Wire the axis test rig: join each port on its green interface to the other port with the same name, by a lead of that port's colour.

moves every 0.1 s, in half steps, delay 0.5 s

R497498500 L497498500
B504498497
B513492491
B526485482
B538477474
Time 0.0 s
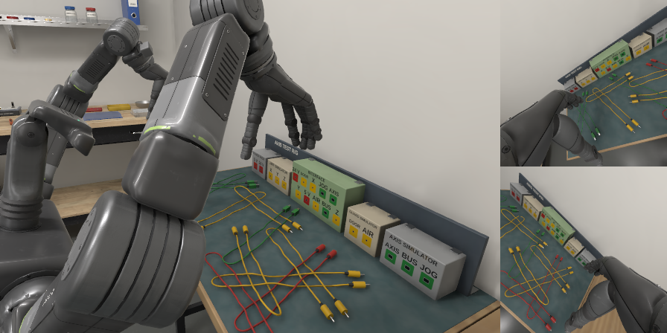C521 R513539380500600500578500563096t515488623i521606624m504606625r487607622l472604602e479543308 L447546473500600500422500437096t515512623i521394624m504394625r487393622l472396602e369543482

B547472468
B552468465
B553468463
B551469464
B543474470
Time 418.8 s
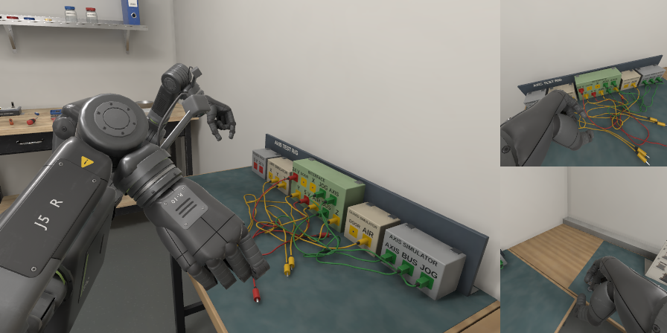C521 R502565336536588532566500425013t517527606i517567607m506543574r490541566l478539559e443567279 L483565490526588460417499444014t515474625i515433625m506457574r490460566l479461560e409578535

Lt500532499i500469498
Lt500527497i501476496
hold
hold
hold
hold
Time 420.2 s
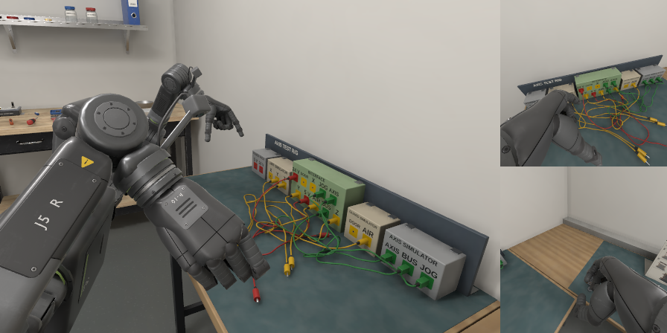C521 R502565336536588532566500425013t517527606i517567607m506543574r490541566l478539559e443567279 L483565490526588460417499444071t515512623i515394624m506457574r490460566l479461560e409578535

L529564391504520501500t501491487i501510491e554484479
L529564391503520502500t501489493i501510497e561482474
L527564392503520502500t501489498i501505500e568484467
L527564392504522501500t501495499i501505500
L529566391504522501500t500499500
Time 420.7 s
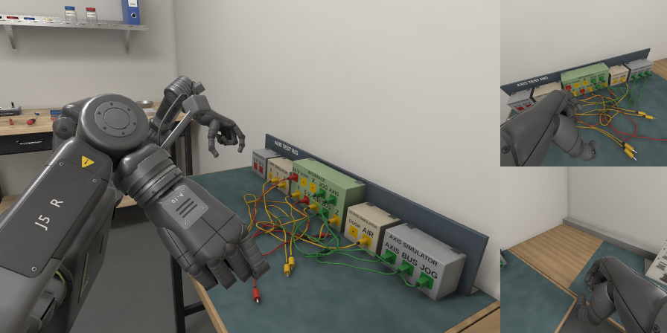C521 R502565336536588532566500425013t517527606i517567607m506543574r490541566l478539559e443567279 L488575474523589460414499450040t515492619i515417616m506457574r490460566l479461560e416577533

L530566389504522501500t500501500
L529568391503520500500t500499500i500501500e584498441
L528568398503520500500e576502440
L526570404503518500500t500496499i500505499m500500499r500500499l500500499
L523572414503514500500t500498500i500501500m500500501r499500500
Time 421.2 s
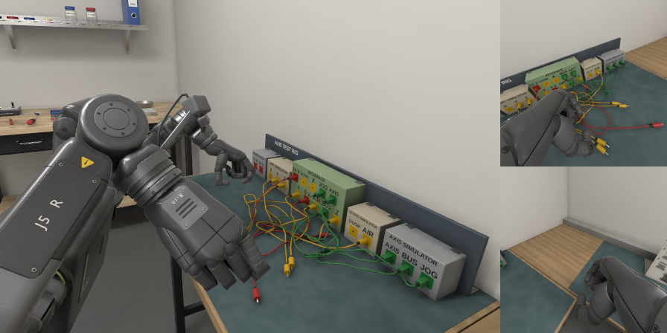C521 R502565336536588532566500425013t517527606i517567607m506543574r490541566l478539559e443568279 L495591447514591460406500465018t517476607i517430608m506457574r490460566l479461560e431573526

L521568427503510500500t500497499i500502499m500500499
L514560443501508498500t500499500i499498500m500500501r500500501
L509546459i500498500l500500501
L505536471500504500500e522512474
L504518485
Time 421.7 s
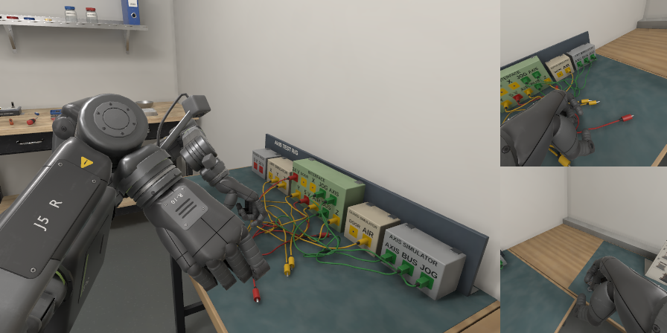C521 R502565336536588532566500425013t517527606i517567607m506543574r490541566l478539559e443567279 L502609421507592462402499482015t517475606i517434607m506457574r490460566l479461560e451573511

hold
hold
hold
hold
hold
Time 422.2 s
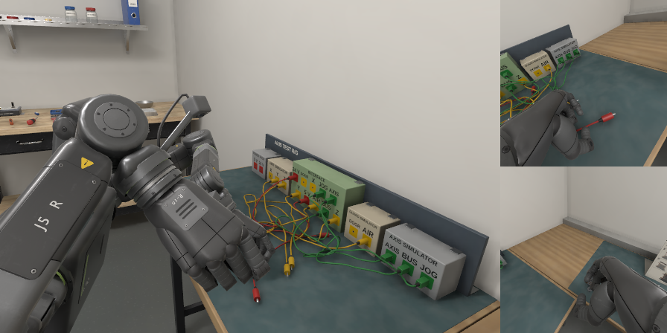C521 R502565336536588532566500425013t517527606i517567607m506543574r490541566l478539559e443567279 L506623407504593463401500488013t517473606i517433607m506457575r490460566l478461560e462578500

hold
hold
L498498503
L496498505
L498498506
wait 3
L503508477
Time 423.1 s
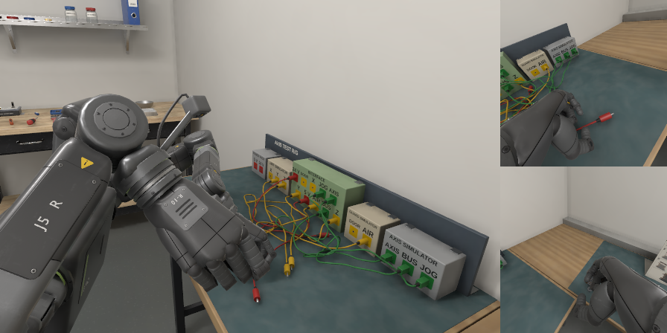C521 R502565336536588532566500425013t517527606i517567607m506543574r490541566l478539559e443567279 L506624407504593463401500489013t517473606i518433607m506457575r490460566l478461560e463578500

L510518455498500499500
L512534441
L510542447498498499500
L504544465e522516464
L501536486e512512481
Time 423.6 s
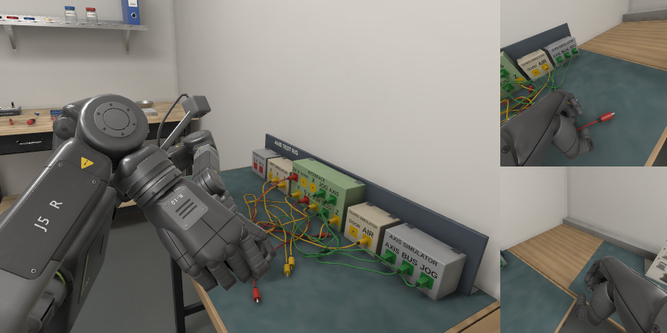C521 R502565336536588532566500425013t517527606i517567607m506543574r490541566l478539559e443567279 L506624407504593463401500489013t517473606i518433607m506457575r490460566l478461560e462578500

L498518499e505510494
hold
L499504502
Lt500498501i500502501
Lt500496501i500504501
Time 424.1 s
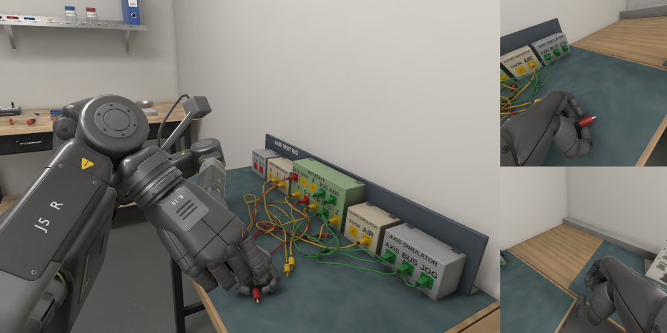C521 R502566335536588532566500425013t517527606i517567607m506543574r490541566l478539559e443567279 L509633395504593462401500488013t517473606i518433607m506457575r490460566l478461560e469582490

hold
Li500505500
Lt500498500i501505500
Li501505500
Lt499498500i500505500
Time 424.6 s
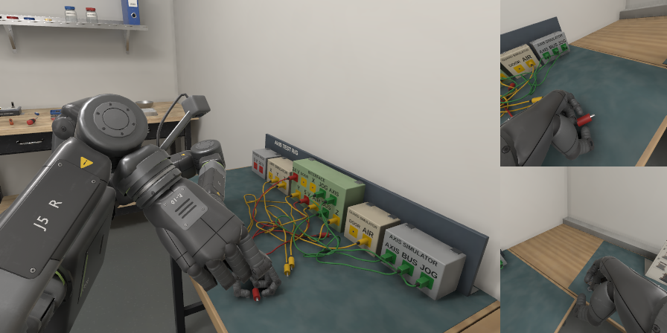C521 R502565336536588532566500425013t517527606i517567607m506543574r490541566l478539559e443567279 L509634395505592462401500488013t517473605i518433607m506457575r490460566l478461560e470583489

Lt499497501i500504501
Lt500499500i500502500
Lt500493497i501506496m500500497r500500498l501500498
Lt501488493i502512492r500500497
Lt501486493i503513492m500500497r500500497l501500497
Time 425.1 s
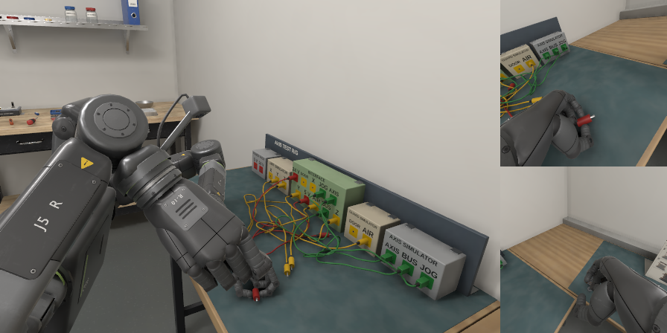C521 R502565336536588532566500425013t517527606i517567607m506543574r490541566l478539559e443567279 L509634395505592462401500488005t518469606i519440607m506457575r490460566l478461560e470583489

Lt501486494i503514493m500500497r500500497
Li503513494m500500497r500500497l501500497
Lm500500497r500500497
Lm500500497r500500497l500500498
Lm500500497r500500497l500500498
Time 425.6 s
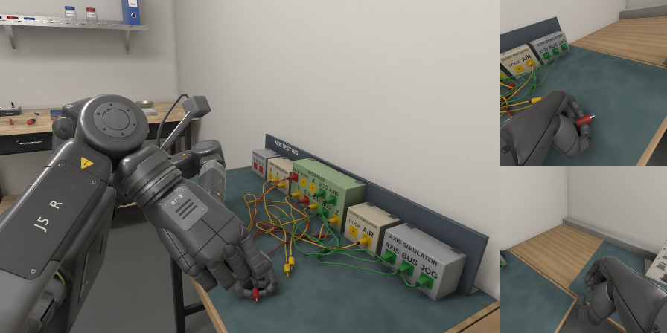C521 R502565336536588532566500425013t517527606i517567607m506543574r490541566l478539559e443567279 L509635395505592462401500488002t518466605i518442606m506457572r490460565l479461559e470583489

hold
L496490502m500500497r500499498l500499498
L496470502
L496438512500496500500t501489494i503512493m500499498r500499498l500499498
L494410528500490500500t501493497i502508496m500499498r499499499e477450513
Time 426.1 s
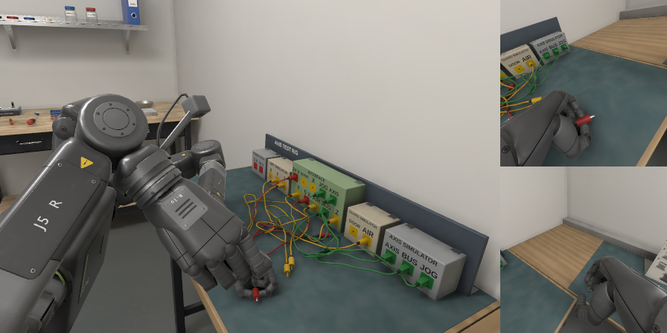C521 R502565336536588532566500425013t517527606i517567607m506543574r490541566l478539559e443567279 L509635395505592462401500488001t518466605i518442607m506457567r490460560l479461554e470583489

L489410557500482500500t500495498i499506497r499499499l500499499e465448536
L484430593500474500500t501495498m500499499r500498499e452462562
L479464625500468500500e444486583
L478484637500466500500t501493496i501508496r500498499e436500590
L475498640500464500500t501491495i502510495e431506586
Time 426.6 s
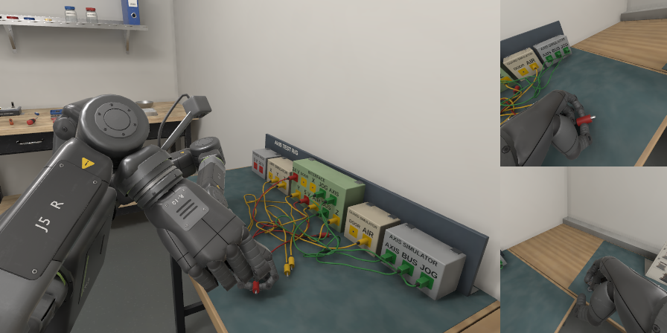C521 R502565336536588532566500425013t517527606i517567607m506543574r490541566l478539559e443567279 L509627396505592462401500486002t518466605i523442607m506456564r491460557l479459552e469581489

L478504637502462501500t501490494i502511494
L477504638502458501500t502488494i503512493
L477504638502456501500t502487493i503513492
L478504640502454501500t502486493i501514492e424520563
L478504640502452501500e423522557
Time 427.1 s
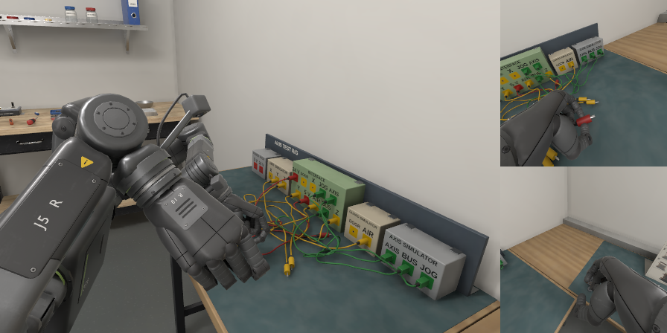C521 R502565336536588532566500425013t517527606i517567607m506543574r490541566l478539559e443567279 L505616422514592464407500463003t518466606i518442607m506455562r490457556l478459551e457573505

L478504640500450500500e422520549
L478504637500450500500
L478500640502448501500
L478504637502450501500
L478504637502450501500
